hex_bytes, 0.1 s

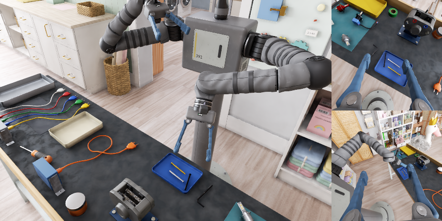R 34 293 931, 49 41 -77, -84 1 -54, 124. L 102 607 581, -21 78 -58, -94 0 33, 101. Camera 735, 1 59 81, 100 -1 0

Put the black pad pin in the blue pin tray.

800800800800800800000800800800800800800000
